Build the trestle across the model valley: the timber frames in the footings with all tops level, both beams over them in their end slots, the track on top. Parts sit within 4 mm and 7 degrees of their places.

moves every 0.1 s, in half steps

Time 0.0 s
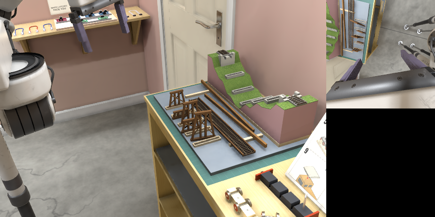C532 R460571438515599500432510427110e377554468

R500500500500500500460
R509500501500498500460
R522502499499496497460
R542506497497492493500
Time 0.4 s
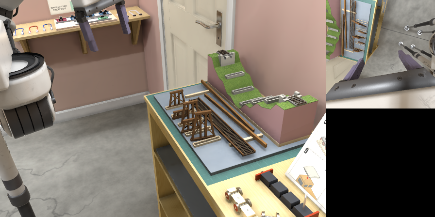C532 R462572438515599500433510426097e378554469

R562510498495486490460e537496516
R580518500492478486460e553508528
R590526499490474482460e548508525
R593534498491470480472e537498513
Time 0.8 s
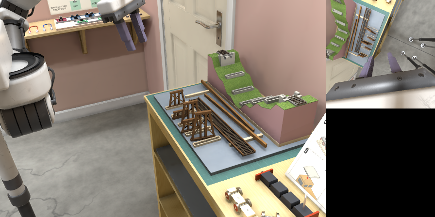C532 R481576438526596497448512415033e388554473

R587538500492468479500e541516521
R584542500490468478500e541532528
R582548501489468477500e532524520
R575552500489468479500
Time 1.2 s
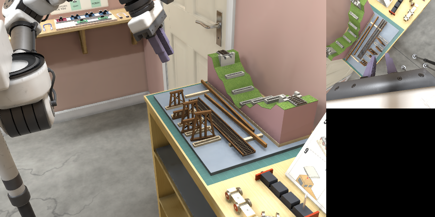C532 R499586438541591499472511405026e396557477

R571554499489468479500
R567562502490468478500
R566570503490468478500
R559578503490468478500
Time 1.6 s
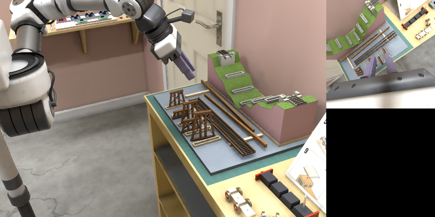C532 R513600439554584504497506400026e401558479

R550588503489470479500e530522512
R537586501492474483500
R522574502494482487500
R509556501496488491500
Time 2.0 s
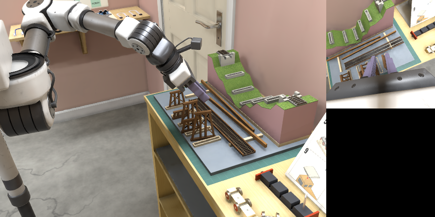C532 R520617439562578509514500401026e407562481

R503538499
R500524500
R499514502
R500508500
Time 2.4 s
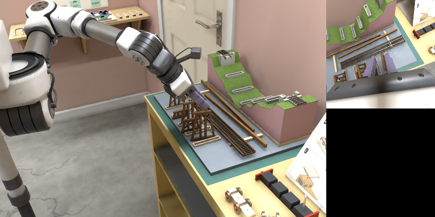C532 R520622439563577509515500401026e408566482

R500504500
R500504500
hold
R500500500
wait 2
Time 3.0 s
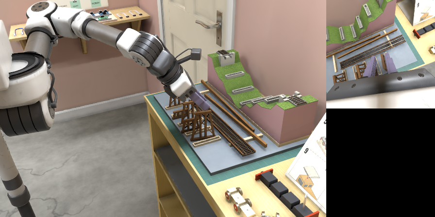C532 R520622439563577509515500401026e409566483

R498504499500498500500
R499510497
R498518496
R498522499498498499500
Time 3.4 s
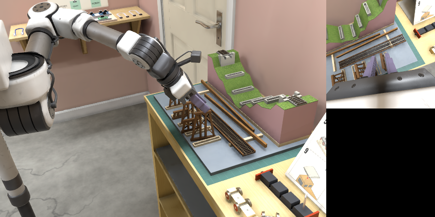C532 R520625438562577510516500401026e409567483

R500524500
R500522500500500500500
R500516500
R500510500
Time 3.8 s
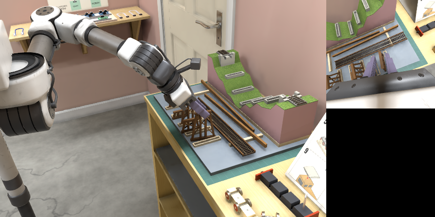C532 R520629438563577510516499401026e410570484

R500506500
hold
hold
R500498500500500500480
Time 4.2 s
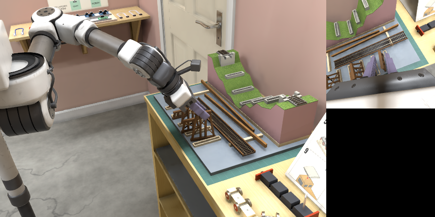C532 R520630438563577510516499401026e410571484

hold
hold
hold
hold
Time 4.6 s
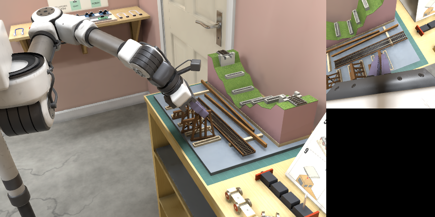C532 R520630438563577510516499401007e410571484

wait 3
R500492500
R500480500
R504462505
R512450512500498500500e500466488
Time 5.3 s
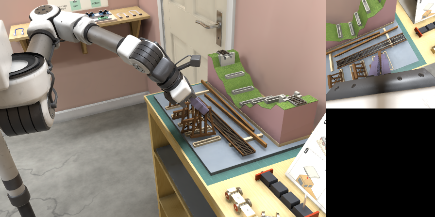C532 R520625439563577510516499401007e409568483

R532444529500494500500
R552442546500494500500
R568448561500492500500
R576458568500492500500
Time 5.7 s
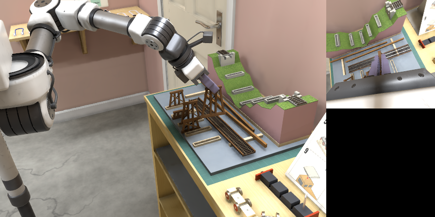C532 R530613448562577513521499402007e414563482

R580470573500492500500
R581478574501490498500
R580488575501490498500
R582498577501490498500
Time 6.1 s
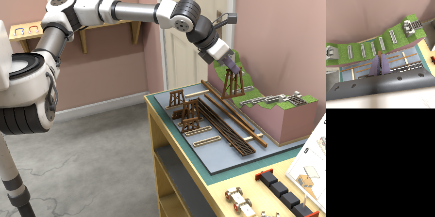C532 R545609462561578517527499404007e426563482

R580512575500490500500
R575524570500492500500
R556536554501494498500
R536544534501494498500
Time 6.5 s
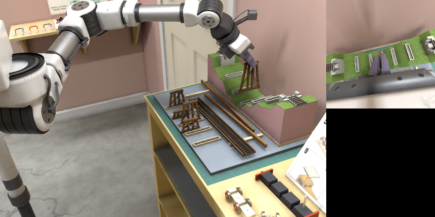C532 R563613478559578520533499406007e438568481

R518538516
R506530506
R501518503
R500512500
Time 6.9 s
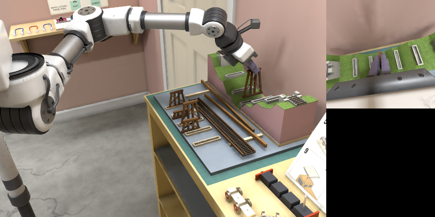C532 R565620480559578521534499406007e441572481

R500506500
R500504500
hold
hold
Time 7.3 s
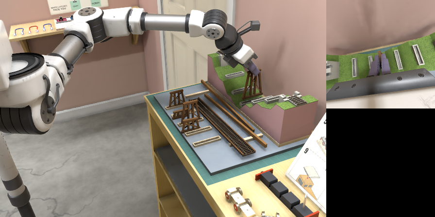C532 R565621480560577522534500406007e441572481

hold
R498506499
R498512499502500501500
R500514500
R501514498
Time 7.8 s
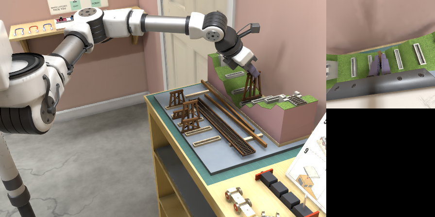C532 R565623480559578522534500406007e441573481

R500514500
R500512500
R500510500
R500508500
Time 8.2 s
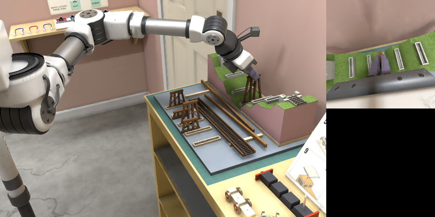C532 R565625480559578522534500406007e441574482

R500504500
hold
hold
R500500500500500500506
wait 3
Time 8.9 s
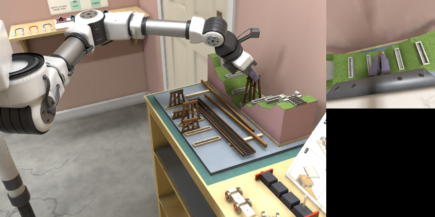C532 R565626480559578522534500406007e441574482

hold
hold
R500494500500500500513
R500486500
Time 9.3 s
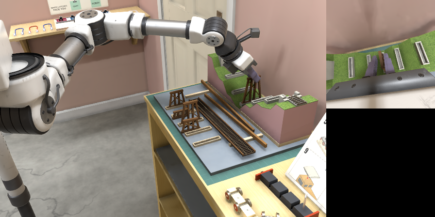C532 R565625480559578522534500406026e441574482

R498472499
R496460500
R478450494
R452444482
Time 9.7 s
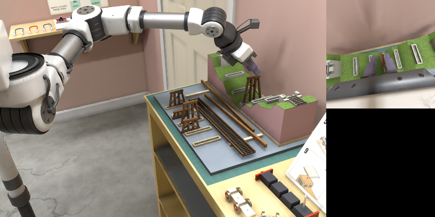C532 R563618480559578522534500406026e439570481

R427450474
R410466468e416462502
R402484465
R398496463500500500500
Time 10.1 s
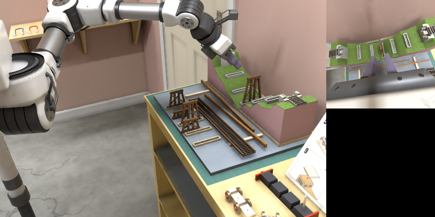C532 R545609473560577522535500406026e422563482

R398508463
R398518463
R402530465
R410542468
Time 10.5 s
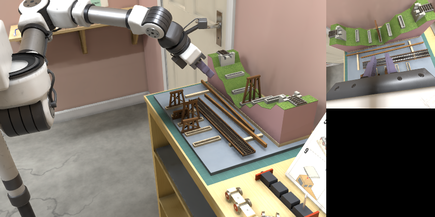C532 R523612465560577522535500406026e403562481

R429550475
R454554483
R477548491
R490534496
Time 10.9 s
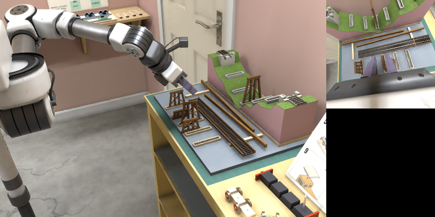C532 R513623461560577522535500406026e393568480

R498522499
R500514500
R500508500
R500504500
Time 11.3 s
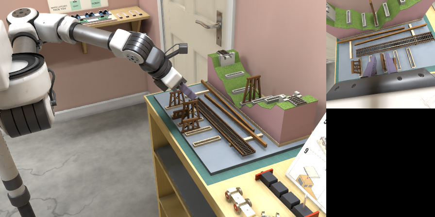C532 R512626461560577522534500406026e394570481

R500502500
hold
hold
R500508500
R500514500
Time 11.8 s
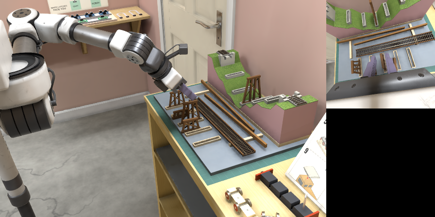C532 R512627461560577522534500406026e394570481

R500522500e503506502
R502526501
R500526500
R500522500
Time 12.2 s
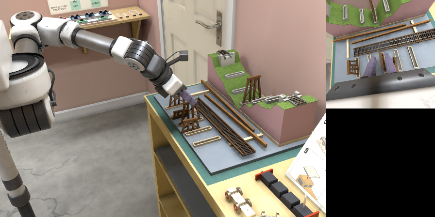C532 R512631461560577522534500406026e395572482

R500514500
R500508500
R500504500
hold
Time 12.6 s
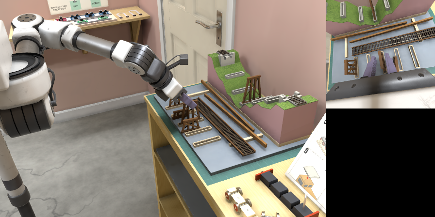C532 R512634461560577522534500406026e395574482

hold
R500500500498500499481
hold
hold
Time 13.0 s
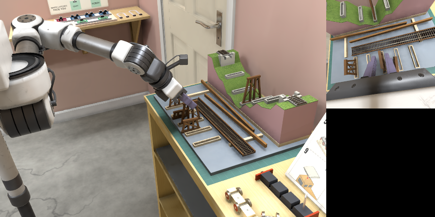C532 R512634461560577521534499406017e394574482

hold
hold
hold
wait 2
R500490500
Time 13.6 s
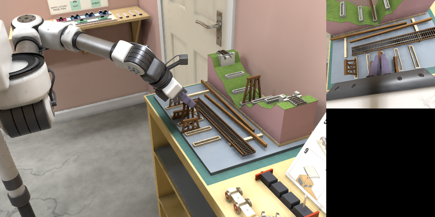C532 R512634461560577521534499406007e394574482

R500480500
R503466502
R512454507
R531446522
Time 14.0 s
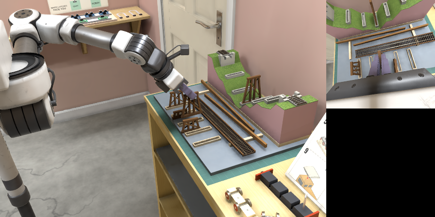C532 R514626462560577521534499406007e394570481

R552444534
R569450545e552474504
R578460553
R585470557
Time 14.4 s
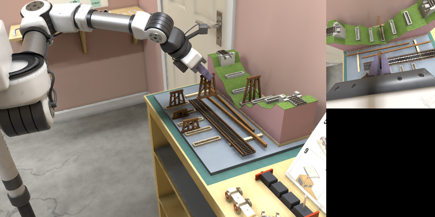C532 R529616473560577521534499406007e405565482

R586478558
R588486559
R588492559
R585502557
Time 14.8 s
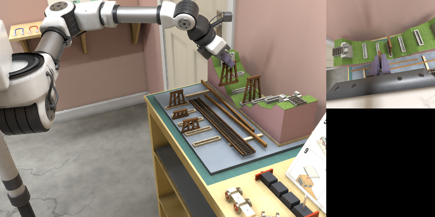C532 R548614485560577521534499406007e421567483

R577510554
R560520544
R540526530
R521526515
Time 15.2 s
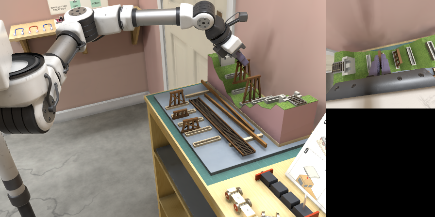C532 R559617493560577521534499406007e434572483

R509522505
R502516501
R499510502
R499506502
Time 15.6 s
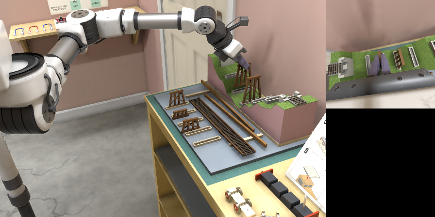C532 R560621494560577522534500406007e435574483

R500504500
hold
hold
hold
R498504499
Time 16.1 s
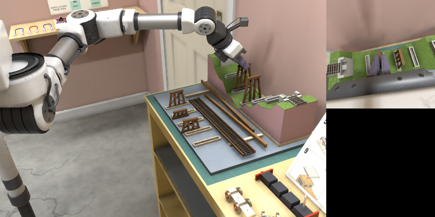C532 R560622494560577522535500406007e435574483

R498510499
R500512500
R502514501
R500514500
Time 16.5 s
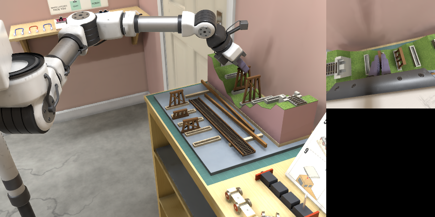C532 R560624494560577522535500406007e435575483

R500512500
R500510500
R500508500
hold
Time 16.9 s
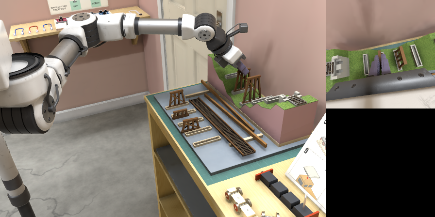C532 R560626494560577522534500406007e435577484

hold
R500500500
hold
R500500500500500500506
R500500500
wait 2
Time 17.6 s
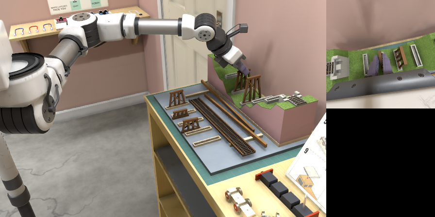C532 R560626494560577522534500406013e435577484

R500498500500500500513
R500492500
R500480500
R498466499
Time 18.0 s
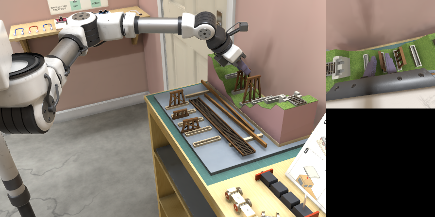C532 R560624494560577522534499406026e435576484

R496454500
R480440497
R458434495
R431442493
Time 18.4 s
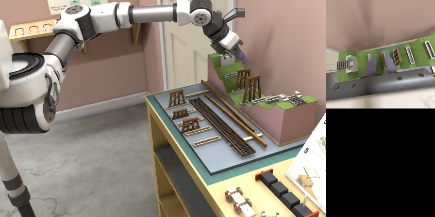C532 R557614493560577522534499406026e430570483

R412462490
R400484490500498500500
R396502490
R396516490
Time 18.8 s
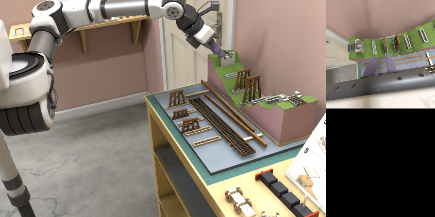C532 R535607491560577523535500407026e410566483

R398528491500500500500
R402536491e401512481
R406546492
R415556492
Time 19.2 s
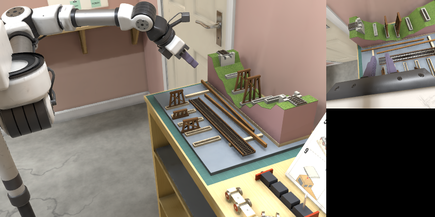C532 R516613489560576523536500407026e388569479

R429562494
R454560495
R476550497
R489538498
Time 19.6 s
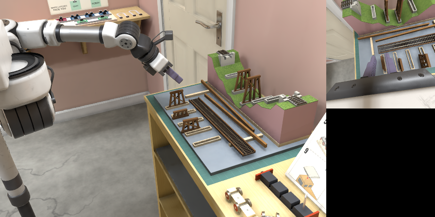C532 R503626487561576522535499406026e378576476

R494524501
R499514502500498500500
R502510501
R501506498
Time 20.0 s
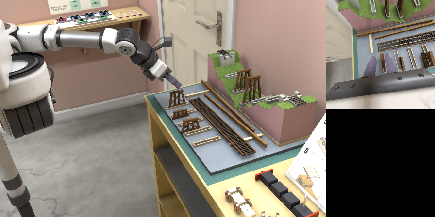C532 R503630487560576523536499407026e377578476

R500504500
hold
hold
hold
R500506500
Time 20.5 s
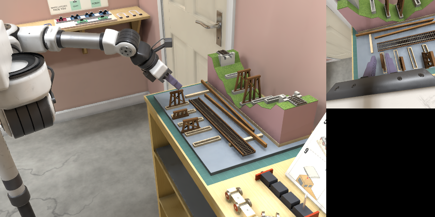C532 R503631487560576523536499407026e377578476

R500514500
R500522500
R499526502
R499526502
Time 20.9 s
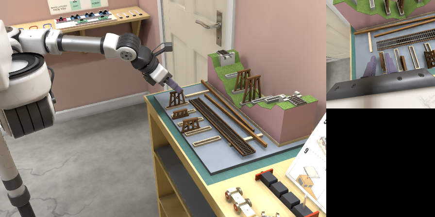C532 R503635488560576523536500407026e377581477

R500522500
R500516500
R500508500
R500504500
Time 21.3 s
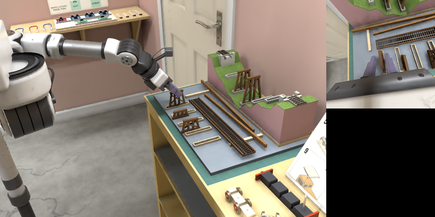C532 R503638488560576523536499407026e377583477

hold
R500500500500500500481
hold
hold
hold
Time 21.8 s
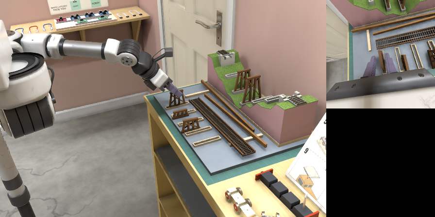C532 R503639488560576523536499407021e377583477

hold
hold
hold
R500500500500500500497
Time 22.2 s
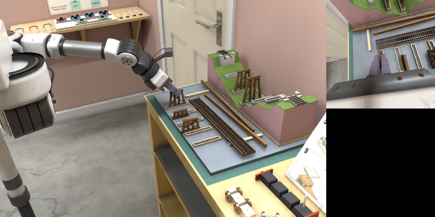C532 R503639488560576523536500407006e377583477

hold
hold
R500490500
R501478498
